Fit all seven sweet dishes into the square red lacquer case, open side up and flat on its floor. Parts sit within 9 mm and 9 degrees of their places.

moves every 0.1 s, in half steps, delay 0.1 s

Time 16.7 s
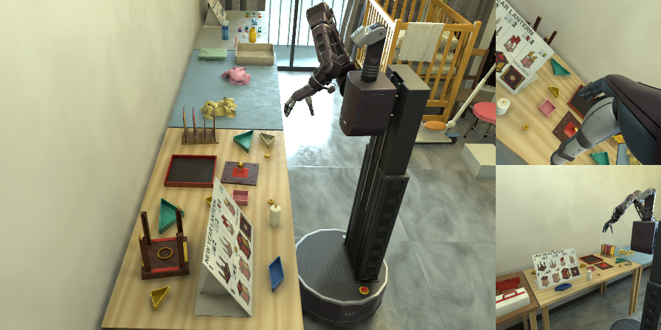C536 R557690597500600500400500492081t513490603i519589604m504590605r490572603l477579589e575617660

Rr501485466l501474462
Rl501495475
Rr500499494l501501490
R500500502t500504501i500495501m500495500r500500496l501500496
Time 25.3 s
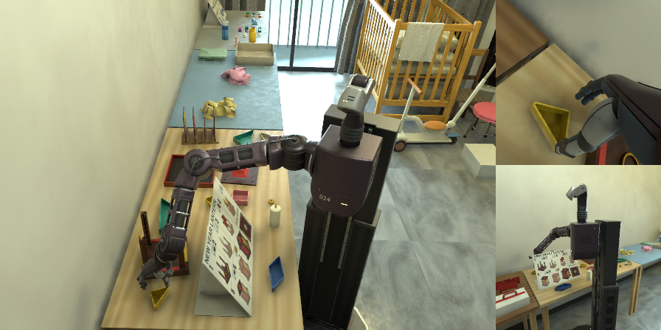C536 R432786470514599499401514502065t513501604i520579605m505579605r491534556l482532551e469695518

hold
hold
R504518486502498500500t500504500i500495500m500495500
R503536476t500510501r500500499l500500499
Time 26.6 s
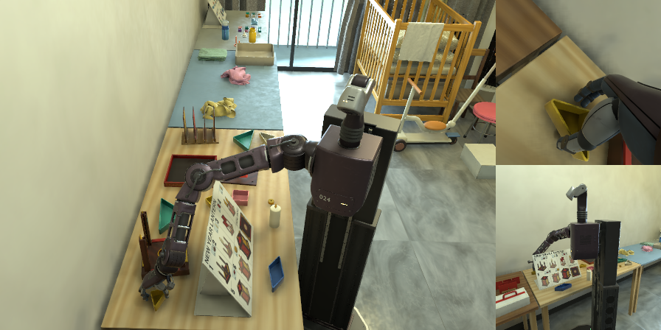C536 R433796466514599500401514501056t513505605i520574605m505574605r491533556l482532550e471702510

hold
Rt500504500i500495500m500495500
Rt500505500i500495500m500495500
Rt500505500i500495500m500495500
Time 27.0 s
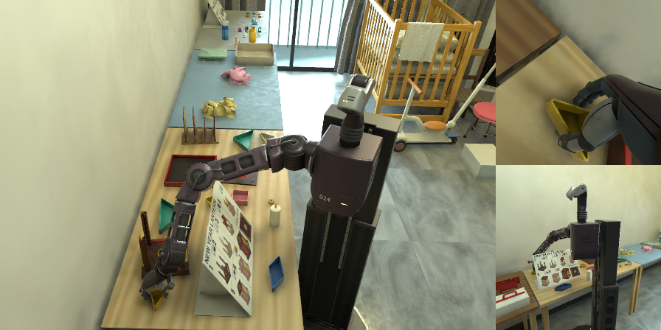C536 R433796466514599500401514501047t513509604i520568605m505569605r491533556l482532550e471702510

Rt500504500i500495500m500495500
Rt500499500i500495500m501500500
Ri500495500m500501500
Ri500495500
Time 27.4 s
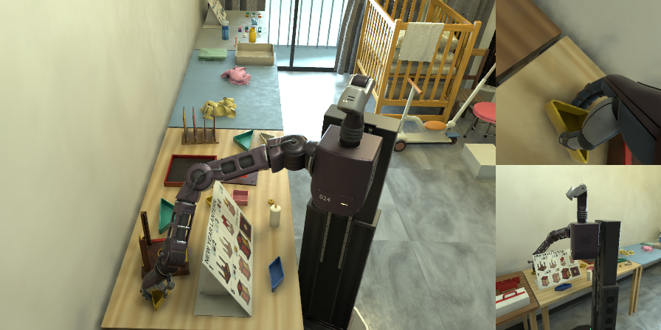C536 R433796466514599500401514501041t513511604i520562605m506566605r491533556l482532550e471702510

Ri500495500
Ri500494500
Rt500501500i500499500
Rt500507499i500498499m500497499r500500499
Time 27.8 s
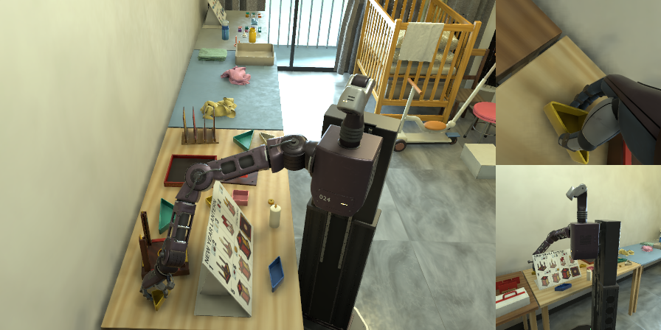C536 R433796466514599500401514501040t513509604i520557606m505567605r491533556l482532550e471702510

Rt500510499m500496499r500500497l500501498
Rt500508499i499497499l501500498
Rt501508500i499495499m500496500l501500498
R502494500t501509500i499493499r500500498l501500498
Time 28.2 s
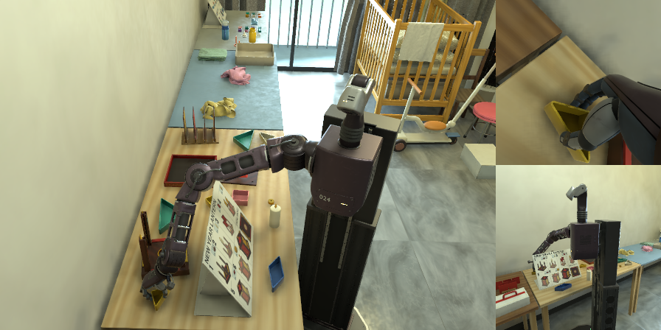C536 R433796466514599500401514501037t513512604i520558605m505565605r492533553l482533548e471702510

R502474500t501510499m500495499r500500498
R502450500500498500500t501511499r500500498l500500498
R500426500500490500500t501513498i499492498m500494498r500500498l500500498
R498412500500480500500m500494499r500500498e487450544
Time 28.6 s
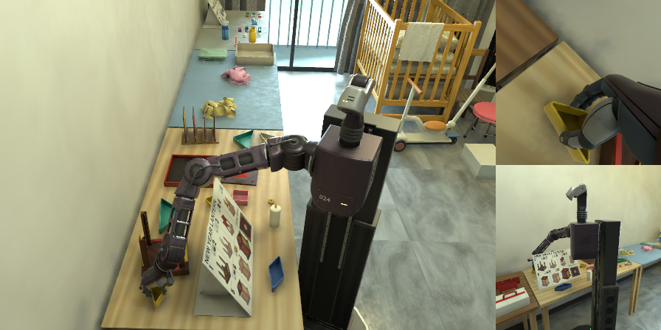C536 R433790466514599501401514500035t513513605i520557606m505564605r492533551l482533546e470699513

R498402498500468500500t501514498r500500498l500501498e492446556
R500398498500458498500t501515498i499491498m500493499r500501498e494450558
R504396494498450498500t501517497i499490497m500492498
R510398492498444498500r500501499l500501499
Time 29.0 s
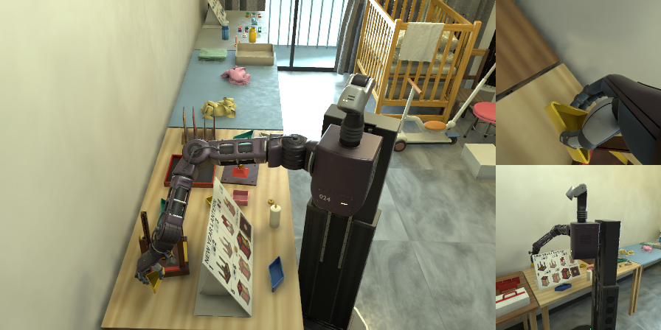C536 R432770466514599504404514477035t513513605i520557606m506563605r492534549l482534544e468689523

R520400489500442498500r500501499
R530406487502440498500i499491498
R540414483502438498500
R547420481500438498500
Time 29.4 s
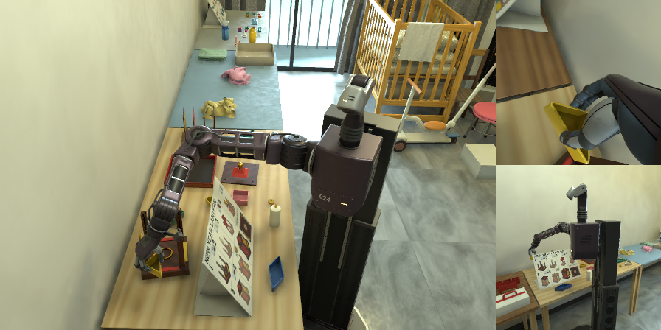C536 R436751464513599509421515441034t513513605i520556605m506563605r492535548l482535543e469684534

R551424481500438498500
R549428481502440498500t502517497m499493498r500501499
R545426481502440498500
R538430485502440498500
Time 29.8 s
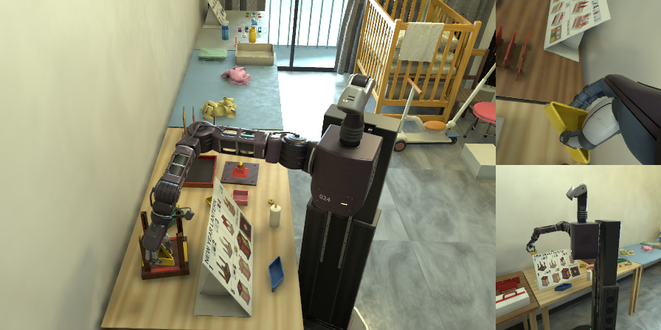C536 R445736460509599514452516414034t513513605i521556606m505563605r492535547l482535543e470681539

R522456503500442500500
R507486518500448500500
R499502520500468500500
R498502508500486500500
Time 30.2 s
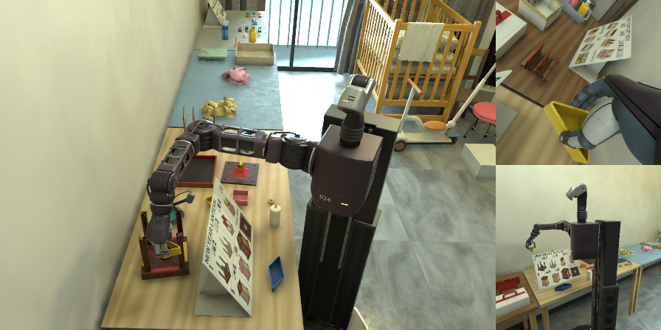C536 R448729461503599516487517402034t513513605i521556606m505563605r492536547l482535543e470680539

hold
hold
hold
hold
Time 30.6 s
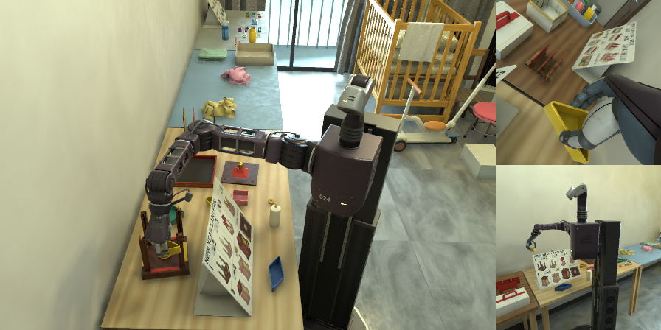C536 R448729462503599516490517402034t513513605i521556606m505563605r492536547l482535543e470681540

hold
R504500502
hold
hold
R502500500
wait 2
B498498497
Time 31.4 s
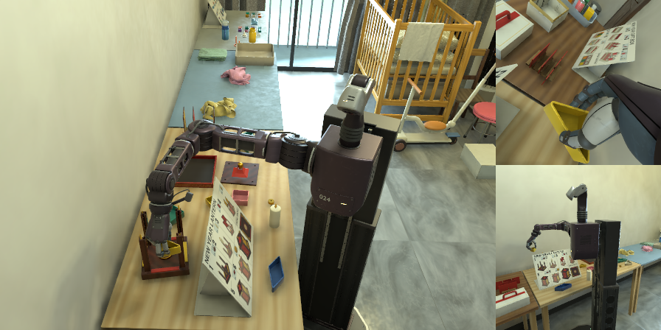C536 R448729462503599516490517402034t513513605i521556606m505563605r492536547l482535543e470681540

B494493489
B488486478
B481478466
B474472454
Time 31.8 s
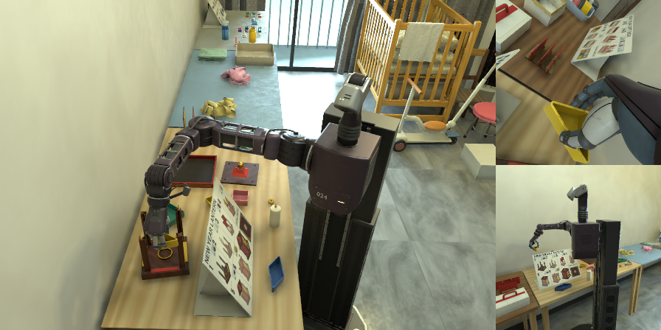C536 R444730472503599517485517403034t513513605i521556606m505563605r492536547l482535543e469681547

B468466444
B463461437
R504496502500500500500 B460458431
B457456426
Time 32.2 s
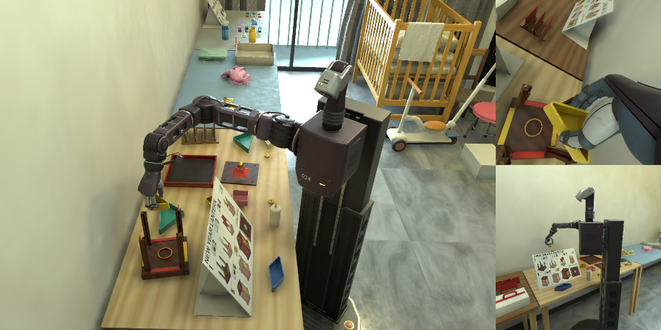C536 R431730519506599515469517407034t513513605i521556606m505563605r492536547l482535543e469681585

B455455423
B454454422
B455454423
B457456426
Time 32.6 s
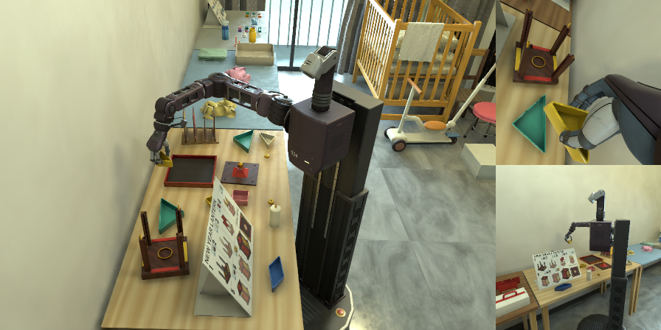C536 R427730582510599514448517416034t513513605i521556606m505563605r492536547l482535543e479681636

B460459431
R504498494 B464462437
B469467446
B475473456
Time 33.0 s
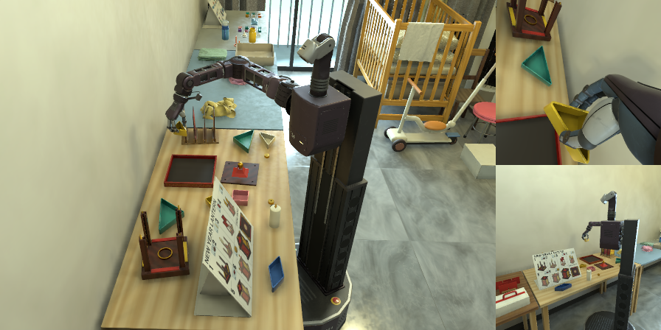C536 R436729637512599511432517428034t513513605i521556606m505563605r492536547l482535543e498681681

B481479467
B488486478
B494494489
hold
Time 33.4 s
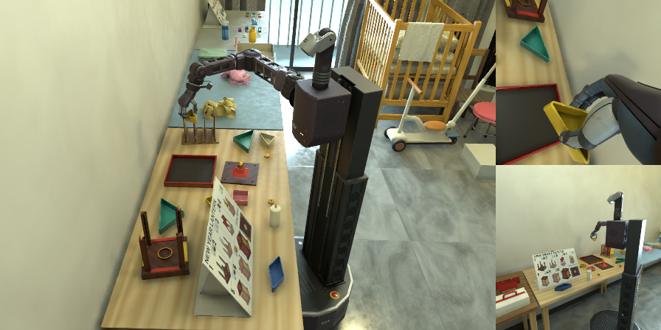C536 R443729660513599510426516435034t513513605i521556606m505563605r492536547l482535543e511681702

hold
hold
hold
hold
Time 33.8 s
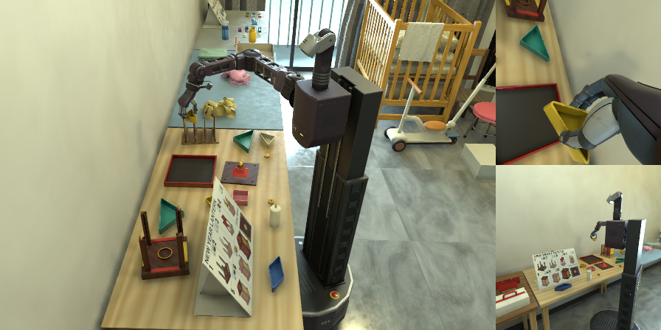C536 R443729659513599510426517435034t513513605i521556606m505563605r492536547l482535543e512681702

hold
hold
R504524502500490500500
R508550508500478502500
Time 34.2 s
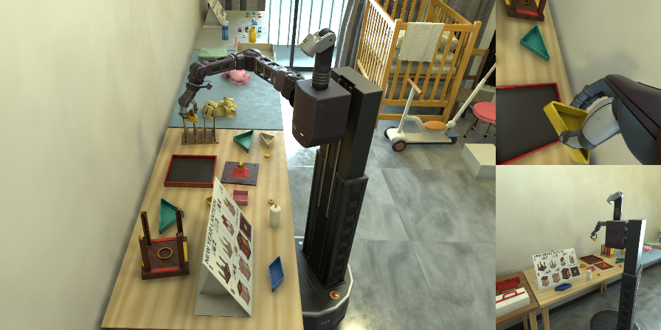C536 R443730660513599510426517435034t513513605i521556606m505563605r492536547l482535543e512681702

R516574512500464502500
R522580509498454502500
R526586509498444502500
R526590511498438502500
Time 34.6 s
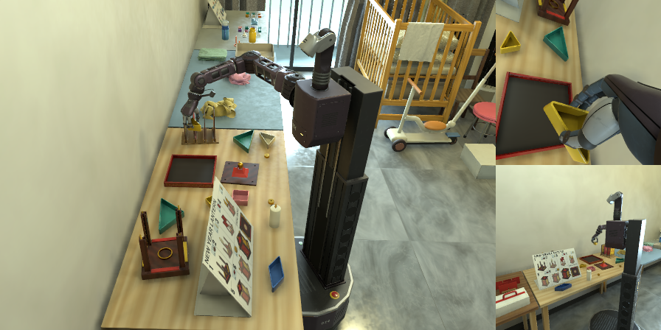C536 R446744662510599512446516417034t513513605i521556606m505563605r492536547l482535543e512683703

R526590513498436502500
R524588513498434502500
R524588513498434504500
R524590515498436504500
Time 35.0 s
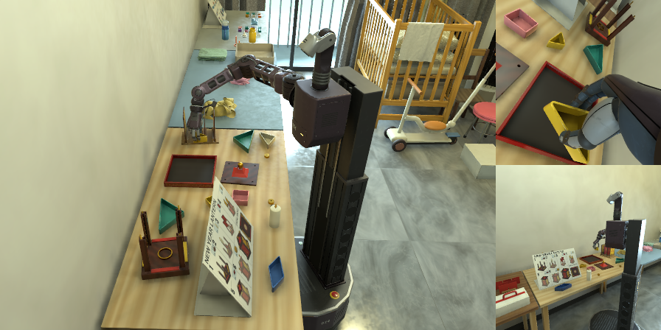C536 R451763665503599514486514402034t513513605i521556606m505563605r492536547l482535543e508687700

R525588517498440502500e467532465
R525584517500446502500
R522574513500456502500
R520562509500468500500
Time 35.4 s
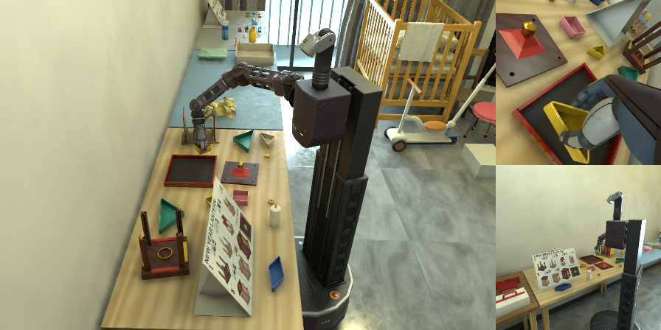C536 R455780669496599512525513404034t513513605i521556606m505563605r492536547l482535543e501694693

R512536506500482500500
R506512502
hold
R502498498
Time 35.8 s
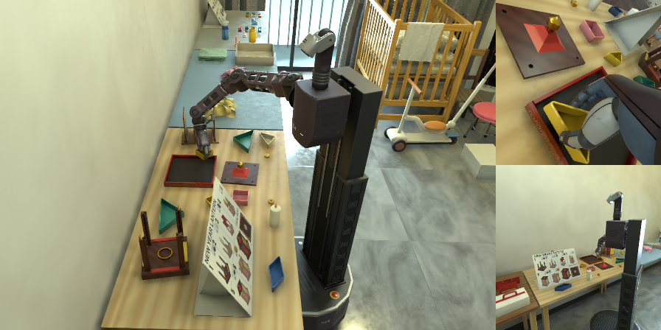C536 R457787670495599511536512407034t513513605i521556606m505563605r492536547l482535543e499700690

hold
hold
hold
R500496498
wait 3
